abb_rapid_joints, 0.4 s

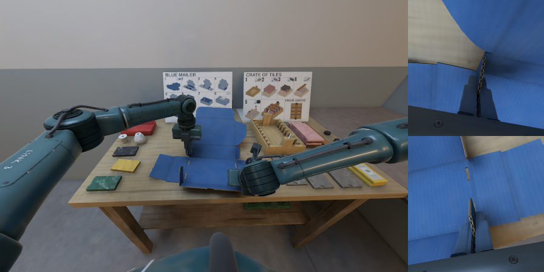R joints 102 29 -118 129 49 -75 109, 420 -92 38, 56 0 -83, 2 -100 1, 2. L joints 87 22 -93 69 93 -89 48, 542 119 42, -9 0 -100, 1 -100 0, 2. Torso joints 331. Base. Head 6 37. Camera 115 9 453, 79 8 -60, 10 -99 0
T_ROB_R: MoveAbsJ [101.8,29.2,-118.4,129.0,48.9,-74.9,109.5], vmax, fine, tool0;
T_ROB_R: g_MoveTo 2.3;
T_ROB_L: MoveAbsJ [87.4,22.1,-92.6,69.5,93.0,-89.1,47.6], vmax, fine, tool0;
T_ROB_L: g_MoveTo 2.1;
Set_torso [331.2];
Set_base [0.0,0.0,0.0];
Set_head [5.7,37.1];

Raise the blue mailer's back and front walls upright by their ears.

T_ROB_R: MoveAbsJ [102.2,29.4,-114.8,116.9,72.9,-69.3,91.1], vmax, fine, tool0;
T_ROB_R: g_MoveTo 0.2;
T_ROB_L: MoveAbsJ [88.1,29.5,-95.3,88.9,79.9,-79.3,60.6], vmax, fine, tool0;
T_ROB_L: g_MoveTo 0.2;
Set_torso [332.8];
Set_base [0.0,-0.1,0.0];
